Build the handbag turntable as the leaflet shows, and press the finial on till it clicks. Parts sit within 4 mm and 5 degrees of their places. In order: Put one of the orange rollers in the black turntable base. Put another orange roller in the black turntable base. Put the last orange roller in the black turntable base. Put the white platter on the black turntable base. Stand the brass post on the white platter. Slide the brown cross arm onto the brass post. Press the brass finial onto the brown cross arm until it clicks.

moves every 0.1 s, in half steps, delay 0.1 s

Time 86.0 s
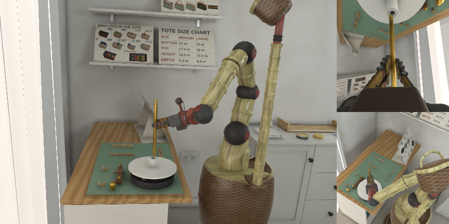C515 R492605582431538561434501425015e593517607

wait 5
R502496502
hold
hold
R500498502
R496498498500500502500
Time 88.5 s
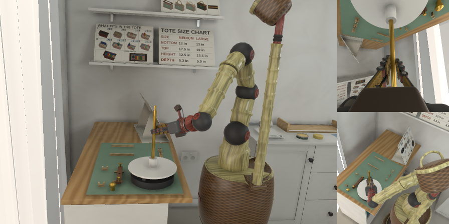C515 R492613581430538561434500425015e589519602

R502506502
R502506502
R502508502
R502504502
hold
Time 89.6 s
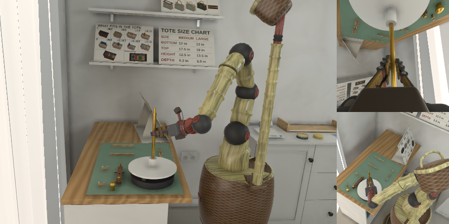C515 R491616581430538561434500425015e588519601

hold
R502498502500500500525
hold
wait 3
R502498504500500502500
hold
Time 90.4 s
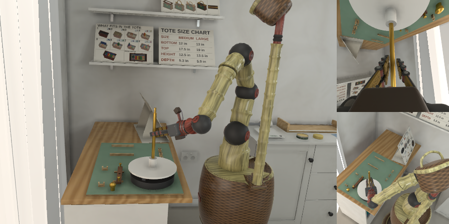C515 R491616581430538561434500425026e588519601

hold
hold
hold
hold
R512492493
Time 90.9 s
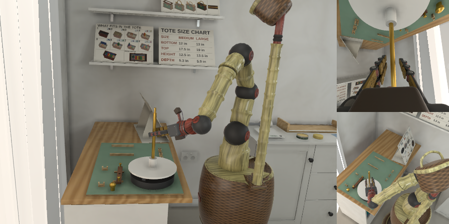C515 R491616581430538561434499425040e588519601

R525484483
R537480476498500500500
R545480478494502500494
R544488494484504497500
R539500514476506497500
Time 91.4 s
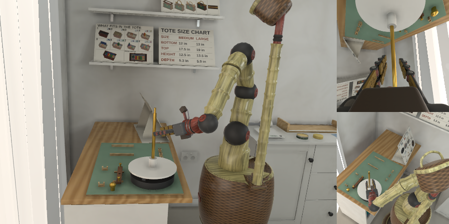C515 R500612576431540560434497425040e592518605

R534512540466508496500
R531522558456510496500
R518526569448514493500
R504528568445516489500
R487526559447518487500
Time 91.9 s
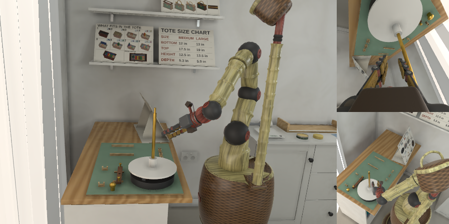C515 R506618589438564546426474437034e609518625

R473522549453518485500
R464520542455518485500
R454520535455518485500
R444520529455516481500
R431522520455514475500
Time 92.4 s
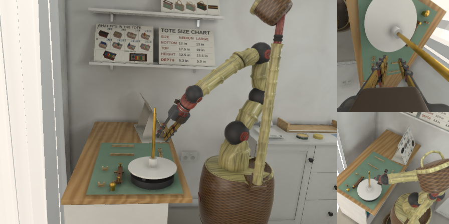C515 R497625601455587521413464465034e613516617

R418524505458510472500
R404526489458508470500
R399526472460506470500
R394526458464504470500
R397526448469502474500
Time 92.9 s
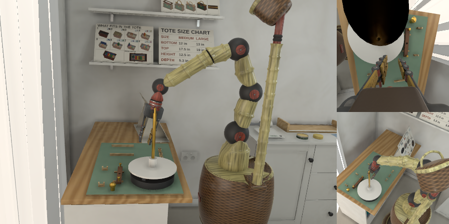C515 R472633599483598488403481485034e572516611

R403528445475500479500
R417534447479498483500
R436548456485500487500
R456562469488500491500
R473572480492500496500
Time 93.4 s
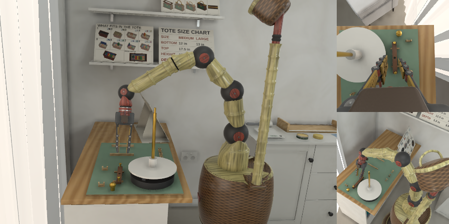C515 R450642588501595470401497488034e543526611

R487572489496500498500
R498560494498500500500
R504540496
R506518498
R504504500
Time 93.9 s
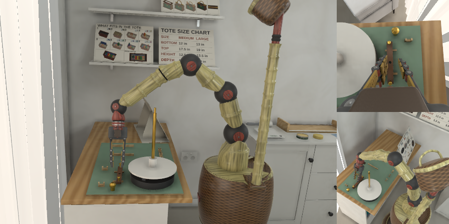C515 R446660585504594466401499488034e531535610

hold
hold
hold
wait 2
R512502507502502500500
R517510513
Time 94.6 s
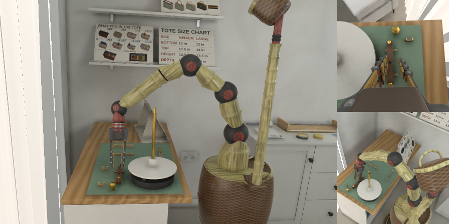C515 R446660584503594466401499488034e531535610

R515518511
R508526508
R504532504
R502534502
R502524502
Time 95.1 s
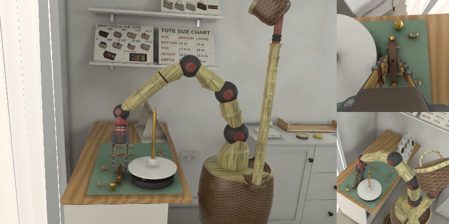C515 R449667586503594467401499488034e530537611

R502512502
hold
hold
R502496500500502500479
hold
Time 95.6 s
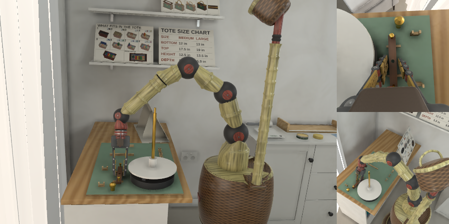C515 R449671586503594467401499489034e528538611

hold
hold
hold
hold
hold
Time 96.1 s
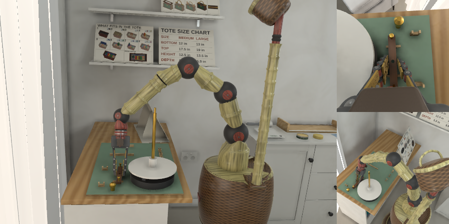C515 R449671586503594467401499489026e529538611

hold
hold
hold
hold
hold
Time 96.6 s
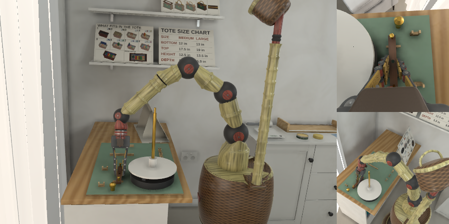C515 R449671586503594467401499489024e528538611

R500484502
R498468502
R496444500
R496428498
R496414498
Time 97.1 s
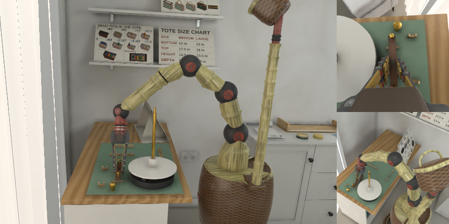C515 R448661586503594467401499489024e533534611

R494410500
R498408500500498498500
R504408498
R514404497
R524400497
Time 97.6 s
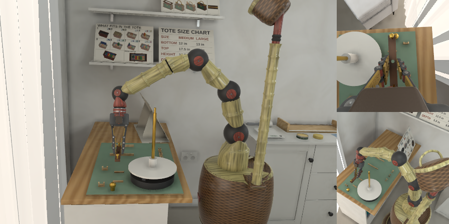C515 R448636585503595468401500489024e542527610

R538392498
R548386497
R558386497
R560386497
R560386497
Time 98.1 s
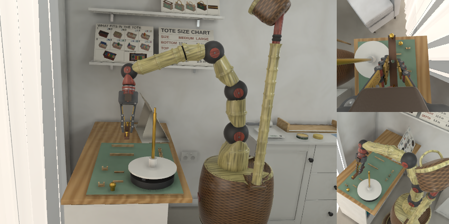C515 R459610584503595468401499489024e557518610

R560388499
R556398499
R550408499
R540426498
R530444500
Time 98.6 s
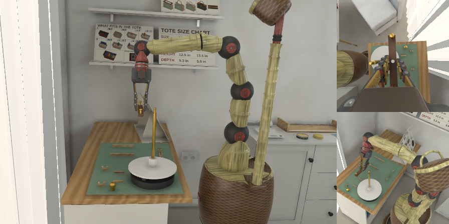C515 R474581583503595468401499489024e577511611

R518468501
R508484500
R504492500
hold
R504494502
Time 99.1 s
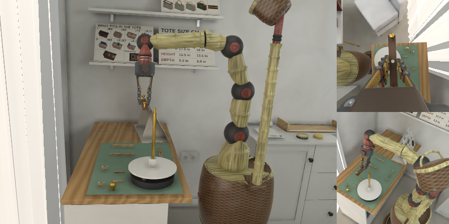C515 R476577583504595468401500489024e579511611

R504494502
hold
hold
R502496504
hold
hold
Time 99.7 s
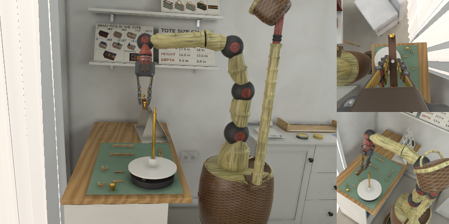C515 R476577583504595468401500489024e579511611

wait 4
R514498505
R526498507500500502500
R539498510
R549498513
R547500513
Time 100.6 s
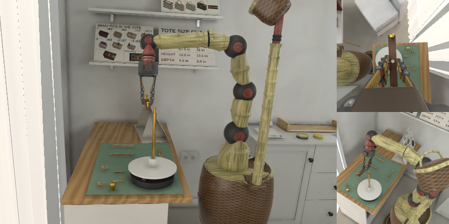C515 R482577584502595467401499489024e587510611

R537502512498500500500
R524506507
R512508505
hold
hold
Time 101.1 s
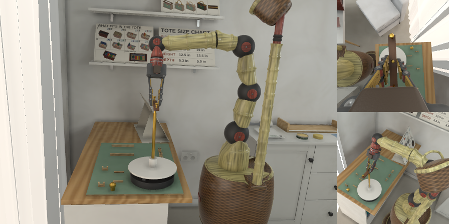C515 R489579586502594467401499489024e592510612

hold
hold
hold
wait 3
R504498504
R504500504
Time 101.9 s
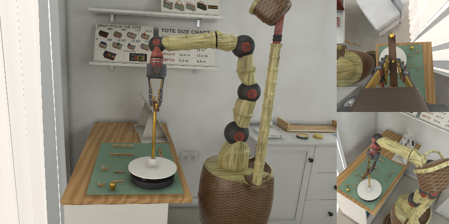C515 R489579586502594467401499489024e592510612

R504502504
R504504504
R502508504
R502508502
R502508502
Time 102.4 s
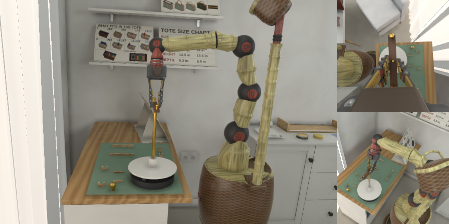C515 R489581586503594467401499489024e593510612

R502508502
R502508502
R502508502
R504508502
R504508502
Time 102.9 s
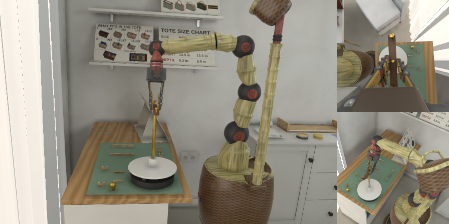C515 R489584586502594467401499489024e592510612

R502508504
R502508504
R502506502
R502502502
hold
